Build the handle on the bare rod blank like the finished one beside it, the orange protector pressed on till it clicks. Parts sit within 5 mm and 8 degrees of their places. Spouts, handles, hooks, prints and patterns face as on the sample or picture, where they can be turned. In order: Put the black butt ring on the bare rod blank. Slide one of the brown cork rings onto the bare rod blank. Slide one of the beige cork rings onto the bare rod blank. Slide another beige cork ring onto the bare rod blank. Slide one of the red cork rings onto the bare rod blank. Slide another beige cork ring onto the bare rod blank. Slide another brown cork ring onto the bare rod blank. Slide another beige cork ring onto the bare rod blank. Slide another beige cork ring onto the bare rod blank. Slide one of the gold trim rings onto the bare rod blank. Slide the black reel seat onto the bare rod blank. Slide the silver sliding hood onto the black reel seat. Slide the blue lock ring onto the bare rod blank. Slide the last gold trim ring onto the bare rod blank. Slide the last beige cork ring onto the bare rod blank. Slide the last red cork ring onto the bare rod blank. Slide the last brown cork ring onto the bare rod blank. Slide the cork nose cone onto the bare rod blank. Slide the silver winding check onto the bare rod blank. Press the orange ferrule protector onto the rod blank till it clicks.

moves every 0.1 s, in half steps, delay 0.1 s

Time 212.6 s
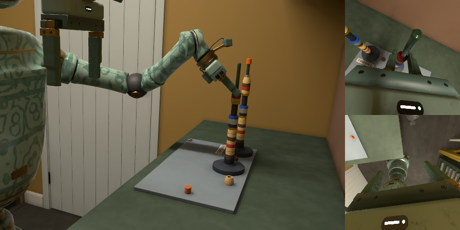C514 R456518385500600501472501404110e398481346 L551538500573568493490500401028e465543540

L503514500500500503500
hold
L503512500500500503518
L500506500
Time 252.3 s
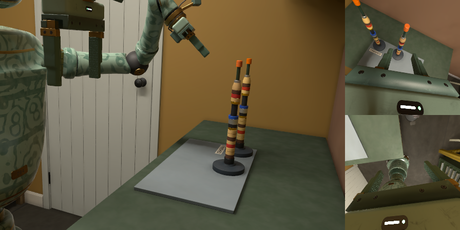C514 R456518385500600501472501404110e398481346 L524509503572569493490500401050e463523552

hold
L498498501
hold
hold
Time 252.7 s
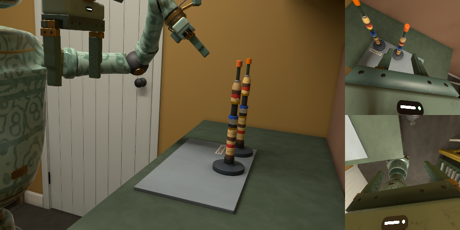C514 R456518385500600501472501404110e398481346 L524509503572569493490500401050e463523552

done
